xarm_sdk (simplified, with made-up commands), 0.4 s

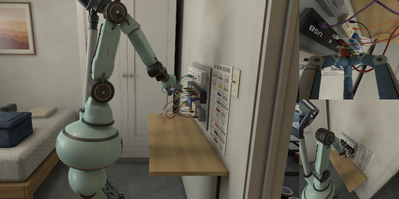R 455 127 1093, 73 44 -53, -52 85 -2, 1, tips 0 -10 132, 9 3 133, -6 0 134. Base. Camera -119 -1138 1344, 29 93 -23, 96 -30 1
arm.set_servo_cartesian([454.9, 126.9, 1092.5, -177.9, 58.1, -146.6])
arm.set_gripper_position(6)
arm.move_thumb(0.0, -9.9, 132.0)
arm.move_index(9.5, 2.5, 133.2)
arm.move_middle(-5.7, 0.3, 134.1)
base.move(0.0, 0.0, 0.0)

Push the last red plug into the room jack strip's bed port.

arm.set_servo_cartesian([484.1, 119.2, 1124.2, -156.9, 81.9, -124.5])
arm.set_gripper_position(30)
arm.move_thumb(0.0, 1.4, 123.6)
arm.move_index(-10.5, -6.3, 116.0)
arm.move_middle(16.2, -8.9, 114.0)
